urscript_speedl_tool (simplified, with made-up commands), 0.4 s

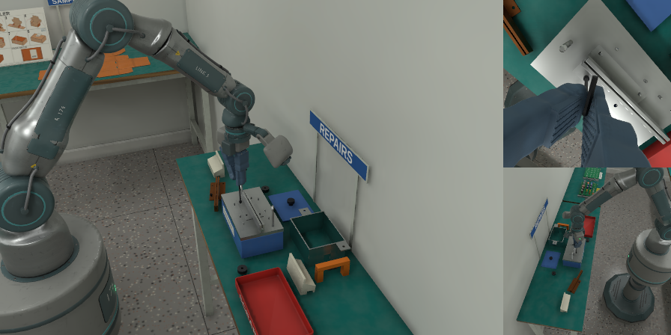R -59 735 1117, -1 100 0, 72 1 -70, 3. Base. Camera 898, -2 53 85, 100 3 0

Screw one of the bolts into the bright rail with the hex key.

speedl(in_tool([0.000, -0.002, -0.013, 0.00, 0.00, -0.43]), a=5)
rq_move(255)
set_base([0.000, 0.000, 0.000])
